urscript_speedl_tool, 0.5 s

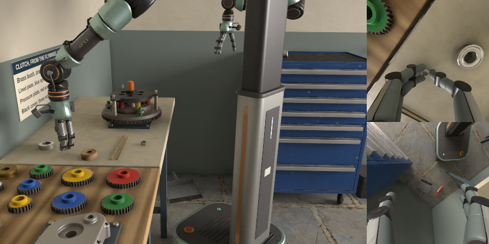R 227 227 1837, 0 100 0, -67 0 -74, 126, tips 0 -75 146, 12 74 147, -12 74 147. L -372 422 1006, 0 100 -1, -59 0 81, 4, tips 0 10 143, 12 -12 145, -12 -12 145. Base. Camera 455, 0 32 95, 100 -1 0

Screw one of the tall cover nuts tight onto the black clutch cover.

speedl(in_tool([0.000, 0.000, 0.000, 0.00, 0.00, 0.00]), a=5) # right
rq_move(0) # right
set_thumb([0.000, 0.000, 0.000]) # right
set_index([0.000, 0.000, 0.000]) # right
set_middle([0.000, 0.000, 0.000]) # right
speedl(in_tool([-0.170, 0.158, -0.074, 0.06, 0.00, 0.11]), a=5) # left
rq_move(255) # left
set_thumb([0.000, 0.004, 0.004]) # left
set_index([0.000, -0.004, 0.002]) # left
set_middle([0.000, -0.004, 0.002]) # left
set_base([0.000, 0.000, 0.000])
